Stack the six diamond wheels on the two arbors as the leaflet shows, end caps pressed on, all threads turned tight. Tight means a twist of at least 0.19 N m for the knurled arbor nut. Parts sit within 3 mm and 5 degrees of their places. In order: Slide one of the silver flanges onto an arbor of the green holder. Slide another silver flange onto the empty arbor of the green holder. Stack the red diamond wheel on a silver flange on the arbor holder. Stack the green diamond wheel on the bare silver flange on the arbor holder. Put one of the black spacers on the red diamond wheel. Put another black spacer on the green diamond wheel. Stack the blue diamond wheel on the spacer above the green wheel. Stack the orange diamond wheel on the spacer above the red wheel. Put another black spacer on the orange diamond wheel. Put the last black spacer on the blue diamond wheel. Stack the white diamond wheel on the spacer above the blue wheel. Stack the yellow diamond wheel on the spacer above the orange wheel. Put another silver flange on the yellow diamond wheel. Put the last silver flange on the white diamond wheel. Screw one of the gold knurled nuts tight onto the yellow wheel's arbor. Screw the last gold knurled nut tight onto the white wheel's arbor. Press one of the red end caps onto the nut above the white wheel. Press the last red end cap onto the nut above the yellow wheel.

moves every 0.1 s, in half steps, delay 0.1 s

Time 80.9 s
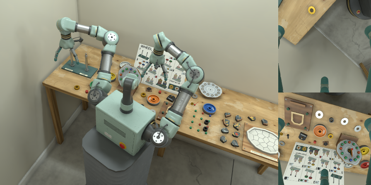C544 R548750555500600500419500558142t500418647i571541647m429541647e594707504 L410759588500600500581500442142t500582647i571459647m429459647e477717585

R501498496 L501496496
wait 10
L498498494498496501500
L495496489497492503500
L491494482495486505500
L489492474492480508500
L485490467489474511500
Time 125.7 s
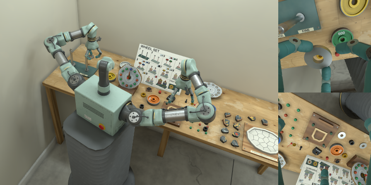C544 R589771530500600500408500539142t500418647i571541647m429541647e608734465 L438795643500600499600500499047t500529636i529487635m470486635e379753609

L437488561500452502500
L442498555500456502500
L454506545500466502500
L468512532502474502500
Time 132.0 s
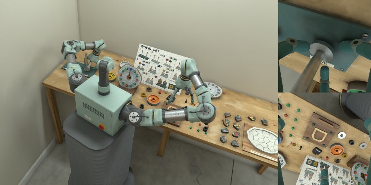C544 R589771530500600500408500539142t500418647i571541647m429541647e608734465 L427840661460591486585542531056t500536637i531482637m468482638e401767622

hold
hold
hold
L504484499
L511472502
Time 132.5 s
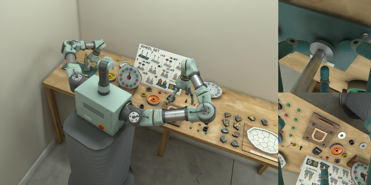C544 R589771530500600500408500539142t500418647i571541647m429541647e608734465 L427840661460591486585542531056t500536638i531482637m468482638e401767622

L517458504
L520450506
L519450504
L517458502
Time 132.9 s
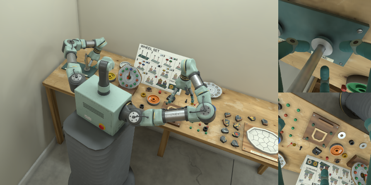C544 R589771530500600500408500539142t500418647i571541647m429541647e608734465 L429834662460591486585542531056t500536638i531482637m468482638e403764623

L511472502
hold
hold
hold
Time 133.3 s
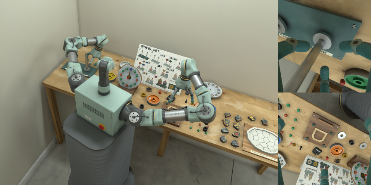C544 R589771529500600500408500539142t500418647i571541647m429541647e608734465 L431829663460591486585542531056t500536638i531482637m468482638e405761623

hold
Lt500502501i501499501m499499501
Lt500513507i510494507m490494507
Lt500529511i525486511m475486511
Lt500539508i532481509m468481509
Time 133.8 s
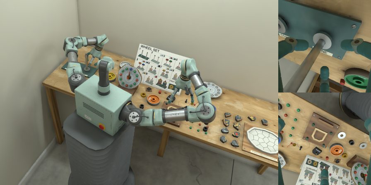C544 R589771530500600500408500539142t500418647i571541647m429541647e608734465 L431829663460591486585542531069t500543642i537479641m463479642e405761623

Li529483503m471483503
Li518490499m482490498
Lt500508498
Lt500506499
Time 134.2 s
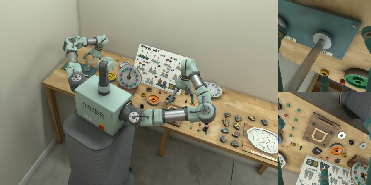C544 R589771530500600500408500539142t500418647i571541647m429541647e608734465 L431829663460591486585542531142t500578648i570460647m430460647e405761623

Lt500504499
Lt500495500i496502500m504502500
L505496503502494498500t500494500
L508494510503488495500t500495500m504502500
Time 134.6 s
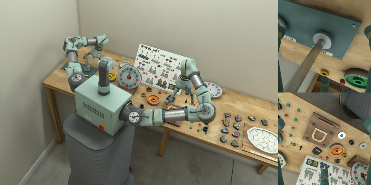C544 R589771530500600500408500539142t500418647i571541647m429541647e608734465 L431829663460591486585542531142t500579647i569461647m431461647e405761623

L516490519504478491500t500497500i497502500m504502500
L522488526506470489500t500497500i497502500m504502500
L528486533507462486500m504502500
L530486536509458486500t500497499i497501499
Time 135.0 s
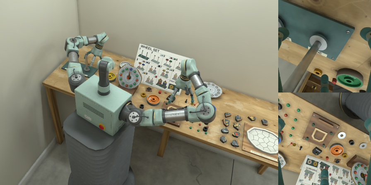C544 R589771530500600500408500539142t500418647i571541647m429541647e608734465 L434828666466593483582538543132t500574647i564463647m436463647e407761624

L531486538511458485500t500499500i498501500m503501500
L531486538511456485500t500495501i493504501m508504501
L531486538513456485500t500500501i499501500m501501500
L533486538514456487500t500500499i501500499m498499499
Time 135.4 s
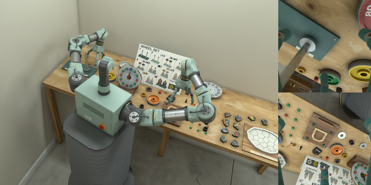C544 R589771530500600500408500539142t500418647i571541647m429541647e608734465 L440826673479596482572528564123t500571647i560465647m442466647e412763625

L532484536514456489500t500501499i503498499
L532486536514458489500
L530490536516458490500m498499500
L530496534516458490500
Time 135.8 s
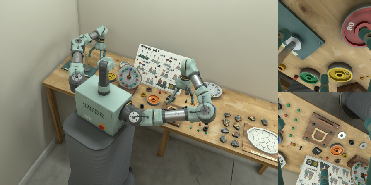C544 R589771530500600500408500539142t500418647i571541647m429541647e608734465 L446825680489598485555518581127t500572647i562464647m438464646e417764626

L530506532516456490500
L527516529517456492500
L524532524517460494500
L518542519515464495500
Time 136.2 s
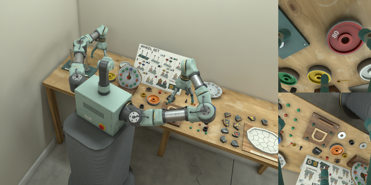C544 R589771529500600500408500539142t500418647i571541647m429541647e608734465 L451826685497600492534508594128t500572647i562464647m437464647e420766627

L510546510513472495500
L505542505510478498500
L502532500
L500520498504492499500
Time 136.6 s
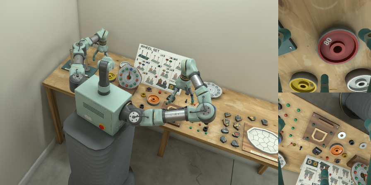C544 R589771530500600500408500539142t500418647i571541647m429541647e608734465 L453834688499600499519501598128t500572647i562464647m437464647e419771627

hold
hold
hold
hold
L499508496
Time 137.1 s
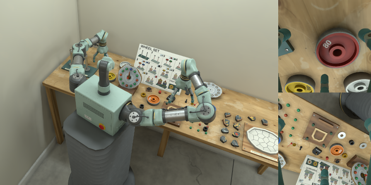C544 R589771530500600500408500539142t500418647i571541647m429541647e608734465 L453836688500600500517500599128t500572647i562464647m437464647e418773626

L497516495
L497524495
L497526495
L499524496
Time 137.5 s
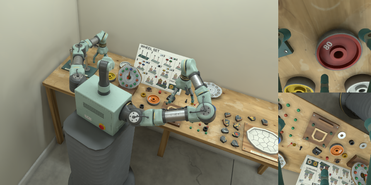C544 R589771530500600500408500539142t500418647i571541647m429541647e608734465 L453838688500600500517500599128t500572647i562464647m437464647e418774626

L499522496
hold
hold
hold
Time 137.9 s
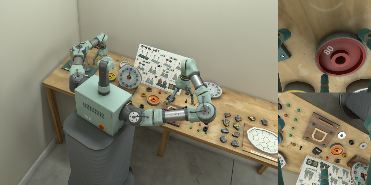C544 R589771530500600500408500539142t500418647i571541647m429541647e608734465 L453842688500600500517500599128t500572647i562464647m437464647e418776626

Lt500495500i497502500m504502500
Lt500487500i490506500m511506500
Li490506500
Lt500494500i490506500m510506500
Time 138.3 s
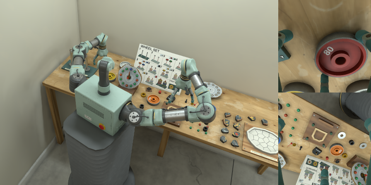C544 R589771530500600500408500539142t500418647i571541647m429541647e608734465 L453843688500600500517500599114t500564647i556467647m443467647e418777626

Lt500507500i490506500m499500500
Li490506500
Li490506500
Li490506500
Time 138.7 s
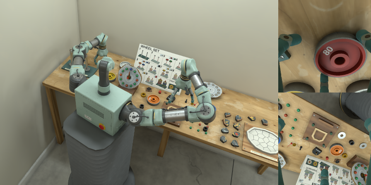C544 R589771529500600500408500539142t500418647i571541647m429541647e608734465 L453843688500600500517500599108t500569647i545474647m444467646e418777626

Li490506500
Lt500490501i497502500m506504501
Lt500482501i491505498m515509501
Lt500488500i497502500m501501500
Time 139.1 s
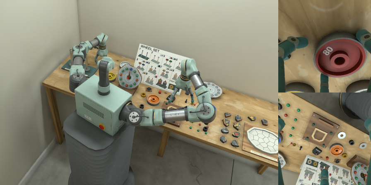C544 R589771530500600500408500539142t500418647i571541647m429541647e608734465 L453843688500600500517500599098t500565647i536479647m445468647e418777626

Lt500495499i496502499m503504500
Lt500491500i492505498m510511500
Lt500487500i485508495m521517500
Lt500485500i485508495m522517499
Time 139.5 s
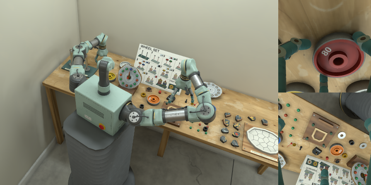C544 R589771530500600500408500539142t500418647i571541647m429541647e608734465 L453843688500600500517500599089t500562646i529484645m446466646e418777626

Lt500479499i487508496m523518498
Li491505498m521520498
Lm519520498
Lm519521498
hold
Lm519522498
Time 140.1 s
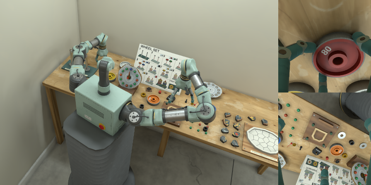C544 R589771530500600500408500539142t500418647i571541647m429541647e608734465 L453843688500600500517500599082t500561646i521487644m449466646e418777626

hold
L500490498i491504496m519523498
L500476498
L497456497502496500500
L495436497502490500500
L490422494500478500500
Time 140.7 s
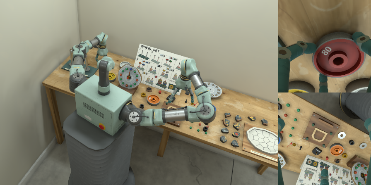C544 R589771530500600500408500539142t500418647i571541647m429541647e608734465 L453840688500600500517500599082t500561646i520487643m448466646e418775626

L482412492500466498500i493503497m519523498
L476412491500458498500
L467416491500454500500
L465424489500452500500
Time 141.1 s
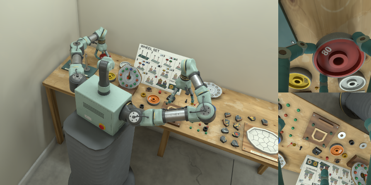C544 R589771530500600500408500539142t500418647i571541647m429541647e608734465 L450828687500600500501500600082t500561646i520487643m447467646e414769626

L463432488500452500500
L463438488500450500500
L463440488500450500500
L461440488500450500500
